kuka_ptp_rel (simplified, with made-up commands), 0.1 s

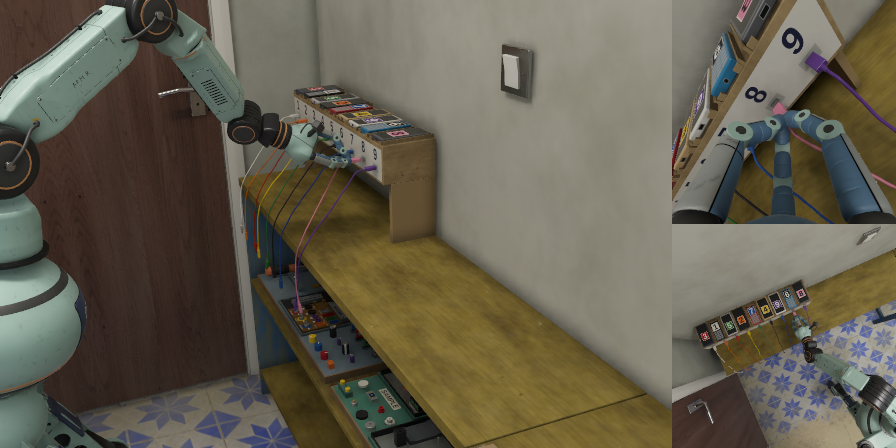R joints -23 46 92 -128 38 -43, 704 191 944, 88 -12 -45, -46 -10 -88, 0, tips 0 -4 146, 8 3 147, -7 2 147. Torso joints 277. Base. Camera 1 -1342 1460, 37 85 -37, 91 -42 -5

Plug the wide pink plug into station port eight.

PTP_REL {A1 0.05, A2 0.20, A3 -0.36, A4 0.10, A5 -0.13, A6 -0.17}
